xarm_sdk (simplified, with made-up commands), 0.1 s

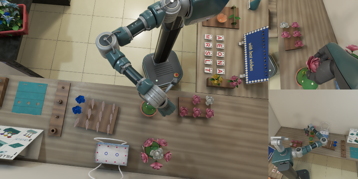R 465 -294 334, -34 4 -94, 82 50 -28, 15, tips 15 24 124, 15 65 125, 7 44 66, -10 42 59, -22 41 53. Base. Camera 555 -484 1238, -22 6 -97, 28 96 0
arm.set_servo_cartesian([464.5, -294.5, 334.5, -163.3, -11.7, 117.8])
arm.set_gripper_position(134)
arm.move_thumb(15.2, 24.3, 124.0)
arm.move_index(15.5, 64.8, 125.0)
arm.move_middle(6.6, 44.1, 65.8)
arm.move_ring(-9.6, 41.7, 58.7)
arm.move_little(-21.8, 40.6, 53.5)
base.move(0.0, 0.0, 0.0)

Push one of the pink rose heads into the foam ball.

arm.set_servo_cartesian([467.2, -343.7, 353.4, -160.2, -16.6, 109.3])
arm.set_gripper_position(4)
arm.move_thumb(15.3, 28.5, 123.2)
arm.move_index(15.6, 61.3, 124.1)
arm.move_middle(6.6, 44.0, 67.3)
arm.move_ring(-9.6, 41.8, 59.7)
arm.move_little(-21.4, 40.6, 53.9)
base.move(0.1, -0.1, 0.0)
